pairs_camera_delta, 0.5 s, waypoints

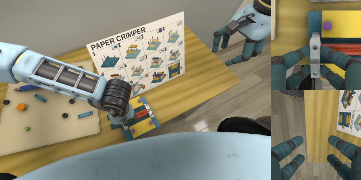R 274 -111 391, 0 45 89, -45 -80 40, 40, tips 19 -28 131, 19 28 131, -19 28 131, -19 -28 132. L -49 117 519, -1 46 89, 91 -37 20, 10, tips 19 12 130, 19 -15 130, -19 -14 130, -19 12 130. Base. Head -13 63. Camera 604, 0 -45 -89

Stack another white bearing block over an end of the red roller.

R: position x=+0 y=+0 z=+0 grip=-1 index index_x=+0 index_y=+0 index_z=+0 middle middle_x=+0 middle_y=+0 middle_z=+0 ring ring_x=+0 ring_y=+0 ring_z=+0 | L: position x=+0 y=+9 z=+16 rotation rx=+0.0 ry=+0.1 rz=+0.0 grip=+5 thumb thumb_x=+0 thumb_y=+3 thumb_z=+0 index index_x=+0 index_y=-3 index_z=+0 middle middle_x=+0 middle_y=-3 middle_z=+0 ring ring_x=+0 ring_y=+4 ring_z=+0 | base forward=+0 left=+0 turn_left=+0.0
